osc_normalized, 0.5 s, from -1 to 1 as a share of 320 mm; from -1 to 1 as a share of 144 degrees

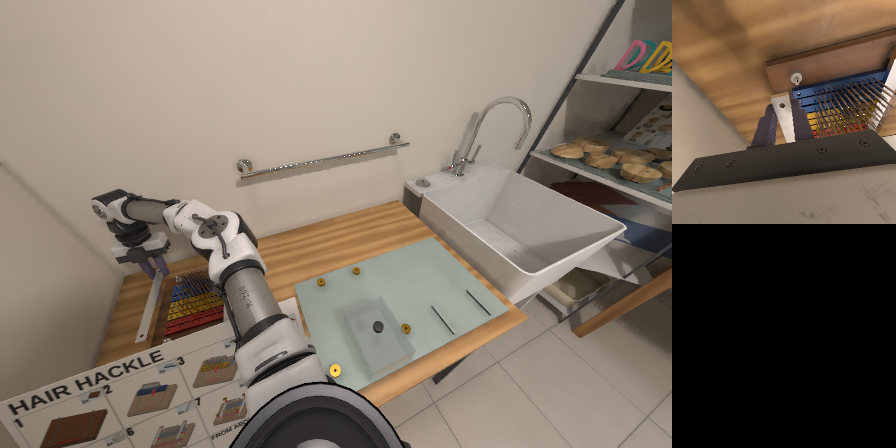R 740 425 864, -18 -3 -98, 16 -99 0, 21. Base. Camera 253 -15 1410, 74 -14 -66, -18 -98 0

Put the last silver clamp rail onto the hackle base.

[0.002, 0.003, -0.038, 0.000, 0.000, 0.000, 1.00, 0.000, 0.000, 0.000]
